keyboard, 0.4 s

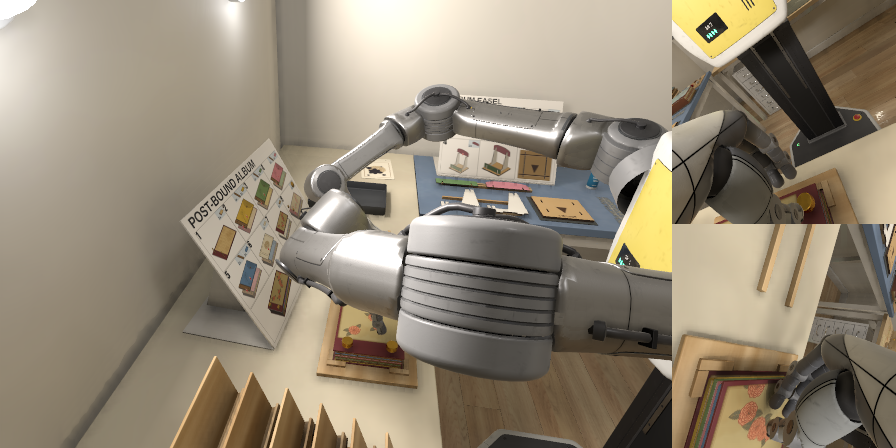R 99 546 667, 17 64 -75, 77 39 50, 8, tips 17 38 135, 26 63 135, 7 63 135, -11 44 71. L 119 510 506, 0 100 -1, -100 0 -7, 24, tips 15 -30 134, 25 -71 136, 7 -71 135, -11 -43 71. Base. Camera 1411, 2 52 86, 100 -4 0

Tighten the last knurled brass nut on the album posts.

R> z5 index 1 0 0 L> f7
